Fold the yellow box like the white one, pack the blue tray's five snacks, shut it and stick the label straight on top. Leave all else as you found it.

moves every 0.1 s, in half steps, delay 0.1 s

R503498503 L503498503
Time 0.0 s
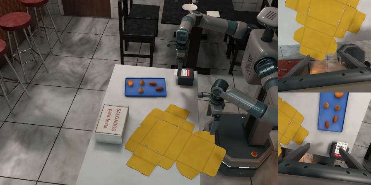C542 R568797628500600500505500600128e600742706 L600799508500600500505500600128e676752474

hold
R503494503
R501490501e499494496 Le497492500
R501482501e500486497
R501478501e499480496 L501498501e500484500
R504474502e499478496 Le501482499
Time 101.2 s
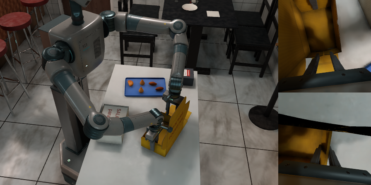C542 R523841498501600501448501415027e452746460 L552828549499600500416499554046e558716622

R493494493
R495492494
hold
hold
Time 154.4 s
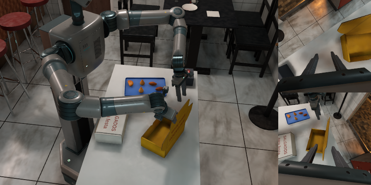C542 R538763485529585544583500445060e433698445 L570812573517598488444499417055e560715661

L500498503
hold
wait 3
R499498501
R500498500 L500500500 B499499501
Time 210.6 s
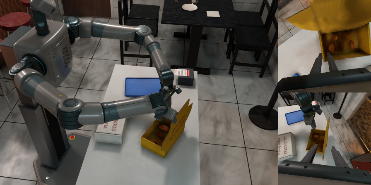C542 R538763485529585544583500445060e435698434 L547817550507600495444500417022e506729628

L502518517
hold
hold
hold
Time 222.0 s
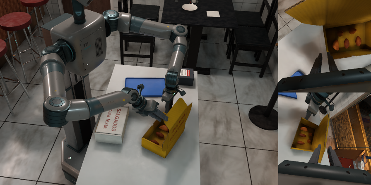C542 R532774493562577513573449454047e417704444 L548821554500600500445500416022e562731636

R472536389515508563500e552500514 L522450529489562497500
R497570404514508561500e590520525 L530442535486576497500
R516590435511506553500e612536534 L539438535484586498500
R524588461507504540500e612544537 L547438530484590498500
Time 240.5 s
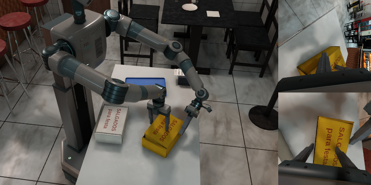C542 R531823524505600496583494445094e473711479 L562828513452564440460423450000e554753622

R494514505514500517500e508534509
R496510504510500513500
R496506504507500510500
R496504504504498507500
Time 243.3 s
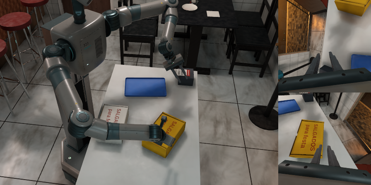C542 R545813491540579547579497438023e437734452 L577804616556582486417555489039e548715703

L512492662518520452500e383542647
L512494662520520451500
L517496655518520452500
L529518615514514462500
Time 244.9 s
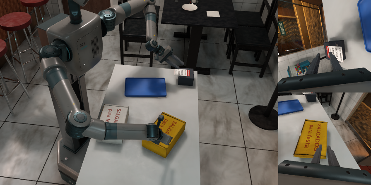C542 R539813495538579548581497441023e432734452 L575810657581558488443581509039e512721733

B473480512
B488490506
hold
hold
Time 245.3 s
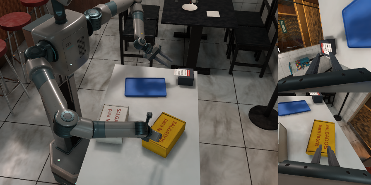C542 R529812497538578549582496443023e424735453 L560808660581557490443582507039e494721735

hold
hold
hold
L490492498
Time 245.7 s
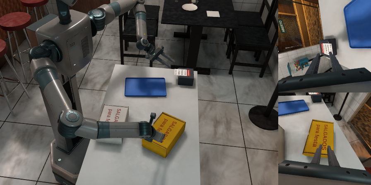C542 R530812498537579549582496443023e424734452 L561809661581558490443582507039e494721736

hold
hold
hold
hold
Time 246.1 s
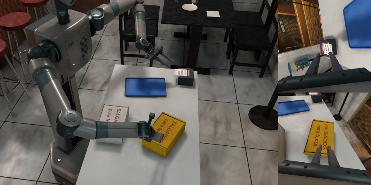C542 R531813498537579549582497443023e424734452 L562809660581558490443582507039e494721736

hold
hold
L500512500
L504530502
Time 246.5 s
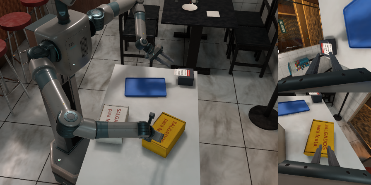C542 R530813498537579549582497443023e424734452 L561809660581558490443582507039e494721736

L507548502
L511556503e529522475
L523554501e532528470
L533550500
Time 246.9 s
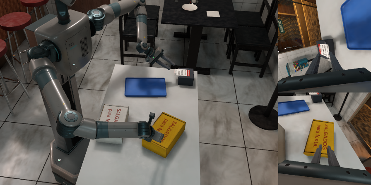C542 R530813498537579549582497443023e424734452 L563817661581558490443582507039e498723733

L538540494
L536532494
L530520494
R497498500 L521512496
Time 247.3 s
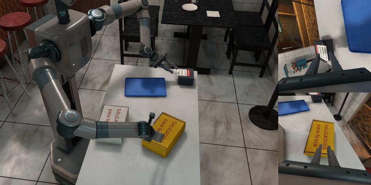C542 R530813498537579549582497443023e424734452 L570825660581558490443582507039e503727728

hold
L503500500499500499494
L497490500
L497484500500500500494
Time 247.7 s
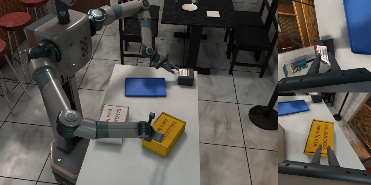C542 R530813498537579549582497443023e424734452 L572826660581557490443582507033e504728727

L497484500
L497490500501500499494
hold
L499498499500500500494
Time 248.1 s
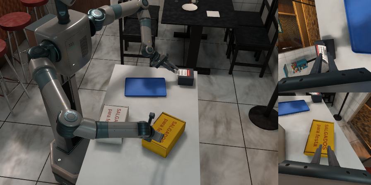C542 R530813498537579549582497443023e424734452 L572824660581557490443582507021e504727728

L499498499500500500500
L497496500500500500494
L497496500
L497496500500500500497
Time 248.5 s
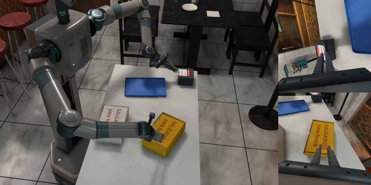C542 R530813498537579549582497443023e424734452 L572824660581557490443582507009e504727728

hold
L497498500500500500497
hold
L494500500
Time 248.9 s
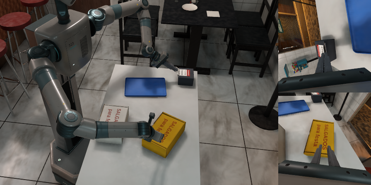C542 R530813498537579549582497443023e424734452 L572824660582557490444582507000e504727728

L494492500
L494480500
L494464500
L494448500
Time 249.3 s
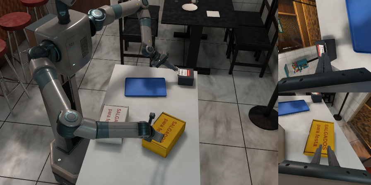C542 R530813498537579549582497443023e424734452 L572822660581557490443582507000e503727728

L496430498
L499420499
L499414499
L497414494
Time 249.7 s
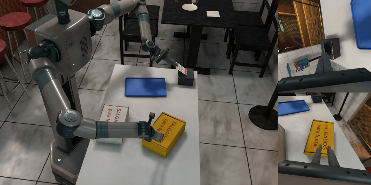C542 R530813498537579549582497443023e424734452 L572809660581558490443582507000e497722734

L490420469499502499500
L482432440500506500500
L476456407501510499500
L472478389501510499500
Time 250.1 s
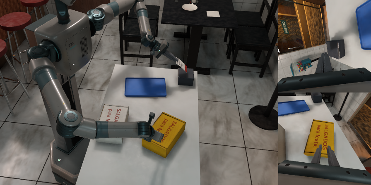C542 R530813498537579549582497443023e424734452 L570797652581558488443582509000e497721734

L470494377500510500500e589522422
L468498376499512499500e590518412
L467498375499512499500
L467498377500512500500
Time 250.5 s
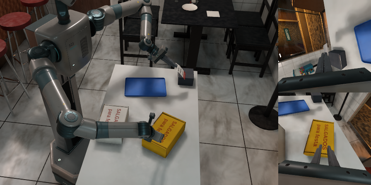C542 R530813498537579549582497443023e424734452 L566797634580557483444582512000e508723725

L465500376500512500500
L467500377500512500500
L465500376500512500500e570522385
L467498377500512500500
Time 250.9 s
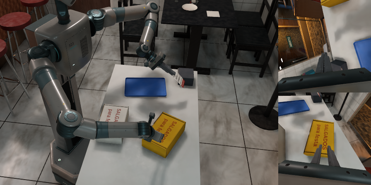C542 R530813498537579549582497443023e424734452 L560797610579557477445582516000e524729703

L468498376500512500500
L467500377500512500500
L467500377500512500500e542520375
L467500377500512500500e536516375
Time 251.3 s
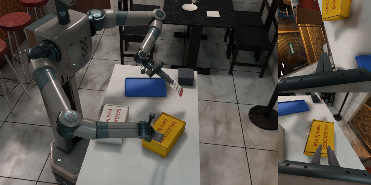C542 R530813498537579549582497443023e424734452 L555797591577557472446582519000e531731688

L467498377500512500500e529514376
L468498376500512500500e522516380
L467498377500512500500e515516382
L468500379499512499500e509512381
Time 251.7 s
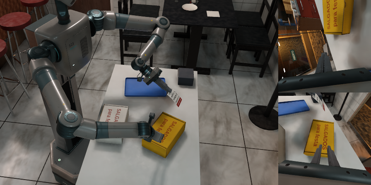C542 R530813498537579549582497443023e424734452 L550798567575558467448582524000e537735661

L468500379499512499500e505510386
L468500379499512499500e499510388
L467498377500512500500e495510392
L465498379500512500500e490506394
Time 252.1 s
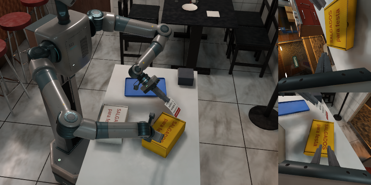C542 R530813498537579549582497443023e424734452 L545798546573557462450582527000e538737642

L468498379500512500500e487504399
L469502383499512501500e483504403
L473508402499510501500
L478516424500508500500
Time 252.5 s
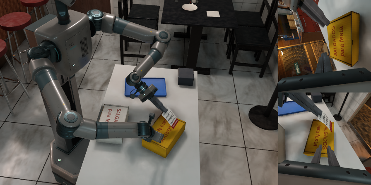C542 R530813497537579549582497443023e424734452 L540799525570557457451582530000e535738625

L486514459
hold
L497502500
hold
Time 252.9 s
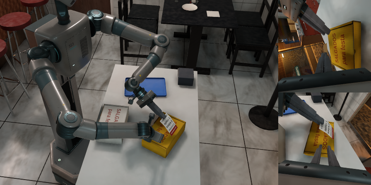C542 R530813497537579549582497443023e424734452 L538801520569557456452582532000e534739620

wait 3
L500498503
hold
hold
L493510510
